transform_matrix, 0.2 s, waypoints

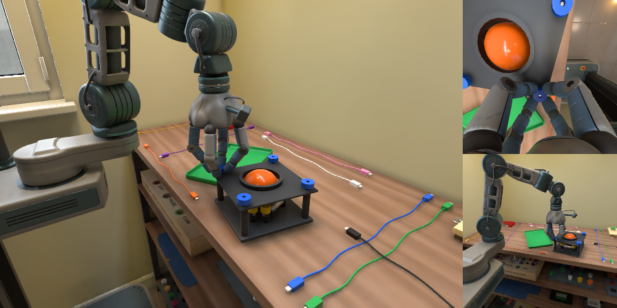R 363 -319 95, 0 0 -100, -70 71 0, 18, tips 0 -19 156, 19 0 157, 0 18 157, -18 0 157. Base. Camera 95 -787 345, 50 78 -38, 83 -55 -3
matrix: -0.713 -0.701 0.000 0.363 -0.701 0.713 0.004 -0.319 -0.002 0.003 -1.000 0.095; gripper: 0.018; thumb: 0.000 -0.019 0.156; index: 0.019 0.000 0.157; middle: 0.000 0.018 0.157; ring: -0.018 0.000 0.157
base: 0.000 0.000 0.000

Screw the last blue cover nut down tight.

matrix: -0.726 -0.688 0.001 0.364 -0.688 0.726 0.001 -0.319 -0.001 0.000 -1.000 0.096; gripper: 0.003; thumb: 0.000 -0.008 0.151; index: 0.003 0.000 0.149; middle: 0.000 0.000 0.148; ring: 0.000 0.000 0.148
